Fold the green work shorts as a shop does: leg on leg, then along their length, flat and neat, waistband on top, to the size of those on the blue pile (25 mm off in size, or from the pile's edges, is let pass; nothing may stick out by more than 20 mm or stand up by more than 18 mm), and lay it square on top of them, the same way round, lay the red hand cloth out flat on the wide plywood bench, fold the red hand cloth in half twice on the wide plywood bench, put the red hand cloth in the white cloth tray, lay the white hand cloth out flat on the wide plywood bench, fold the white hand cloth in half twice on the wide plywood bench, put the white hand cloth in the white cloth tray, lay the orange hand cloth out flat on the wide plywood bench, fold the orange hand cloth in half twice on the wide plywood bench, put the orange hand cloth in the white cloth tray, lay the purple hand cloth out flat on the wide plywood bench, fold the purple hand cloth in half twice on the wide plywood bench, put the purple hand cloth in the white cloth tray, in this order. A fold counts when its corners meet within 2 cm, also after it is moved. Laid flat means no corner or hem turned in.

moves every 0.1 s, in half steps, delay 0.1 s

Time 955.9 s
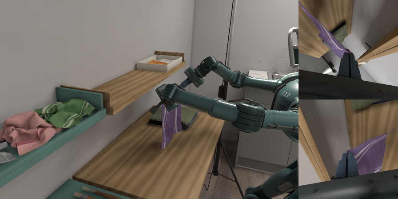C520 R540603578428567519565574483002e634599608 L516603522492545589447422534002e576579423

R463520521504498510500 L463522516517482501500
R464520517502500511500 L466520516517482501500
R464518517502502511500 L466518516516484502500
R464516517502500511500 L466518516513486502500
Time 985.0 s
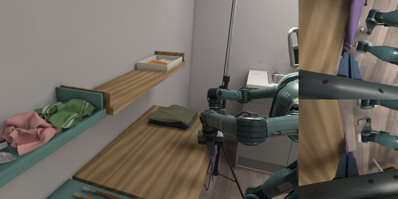C520 R593661556506596471594485469003e649626615 L574662500521595521594486469002e577587418

R466516513499494499500 L477516511500494497500
R466516513499494499500 L477516511497494497500
R466516513500494497500 L477516511497494497500
R467516514500496497500 L477516511
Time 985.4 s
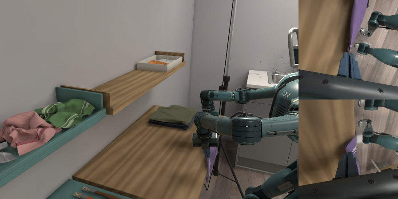C520 R585665559509595471595483474003e645626611 L569665502523595521595483474002e575589421

R468516513499496499500 L477516511501496499500
R470516512500496500500 L477516511500496500500
R470516512501496501500 L477516511500496500500
R471516510 L477516511500496500500
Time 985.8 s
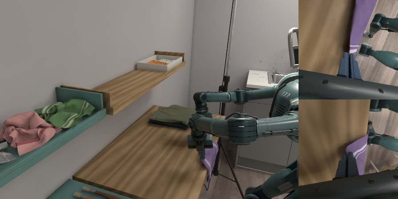C520 R578669562511595471596482477003e641626607 L564669504523595521596482477002e574591425

R473516512500498500500 L478516509500496500500
R473514512500496500500 L480514511501496501500
R474514510 L480514511501496501500
R481510506500498500500 L484510507
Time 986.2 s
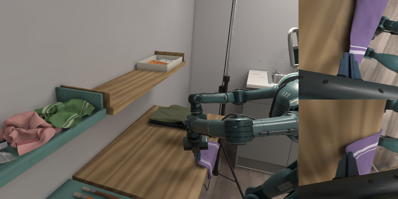C520 R572672564512595471596482480003e637625604 L560672507522595522596482479002e572593428

R489506505 L490506504
hold
hold
R500500500 L500500500
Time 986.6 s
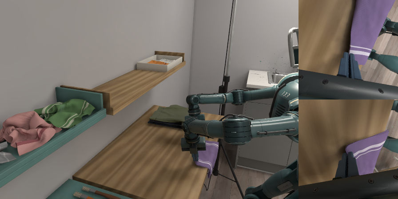C520 R570673565512595471596482480003e635624601 L558673507522595522596482480002e572594430

hold
hold
hold
hold
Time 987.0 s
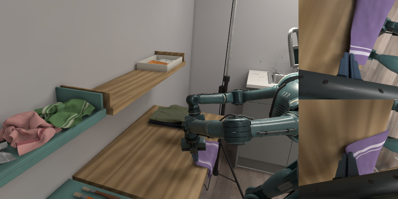C520 R570673565512595472596482480003e635624601 L558673507522595522596483480002e572594430

hold
hold
hold
hold
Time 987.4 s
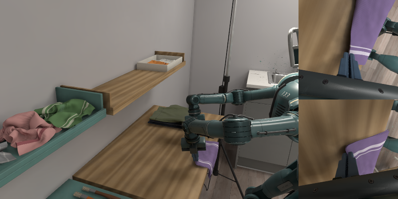C520 R570673565512595472596482480003e635624601 L558673507522595522596483480002e572594430

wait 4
R496502501 L496502501
R491504503 L490502504e497494511
R489504505500502503500 L486504508499502499500
R487506507 L480506511
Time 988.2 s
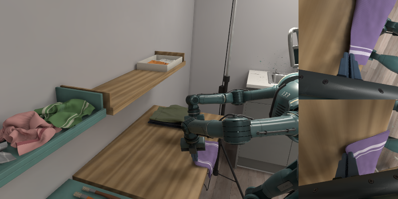C520 R569674565512595472596482480003e634624601 L557674508522595522596482480002e571594431

R486508508500502500500 L480508511499502501500
R486506505500504500500 L480506508500504503500
R487504507 L481506506500504500500
R489504505499502501500 L483506508
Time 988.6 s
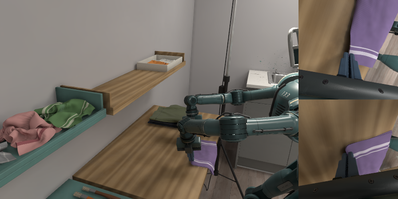C520 R566675567511595471596482478003e633624599 L552675510522595521596483478002e570595435

R490504504499502501500 L486504508500502500500
R493504504500502500500 L489502505
R494504503500502500500 L491502503500502500500
L494502503
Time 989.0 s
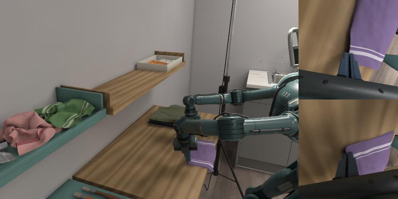C520 R564676568510595470596483476003e632624598 L549676511523595521595482476002e570596439

hold
hold
hold
R499500501
hold
